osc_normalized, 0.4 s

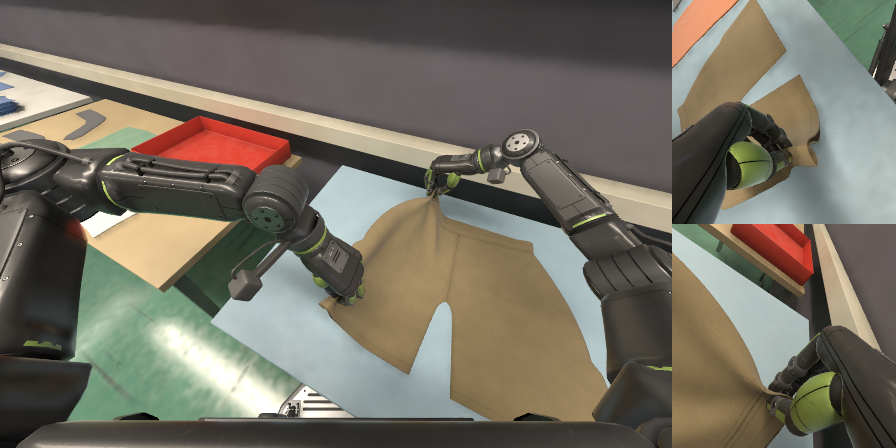R 603 -275 948, 9 16 -98, 56 81 18, 0, tips 16 31 124, 21 46 124, 4 46 125, -12 47 122, -27 48 109. L 284 10 977, 16 15 -98, 37 91 20, 0, tips 16 -57 121, 20 -71 125, 4 -70 125, -13 -65 121, -28 -68 109. Base. Head 0 49. Camera 102 -1 1376, 66 0 -75, 0 -100 0

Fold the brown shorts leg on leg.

[0.012, 0.023, 0.005, 0.000, 0.000, 0.000, 1.00, 0.000, 0.000, 0.000, 0.000, 0.000, 0.000, 0.000, 0.000, 0.000, 0.000, 0.000, 0.000, 0.000, 0.000, 0.000, -0.004, 0.005, 0.001, 0.000, 0.000, 0.000, 1.00, 0.000, 0.000, 0.000, 0.000, 0.000, 0.000, 0.000, 0.000, 0.000, 0.000, 0.000, 0.000, 0.000, 0.000, 0.000, -0.005, -0.013, 0.000, 0.000, 0.000]
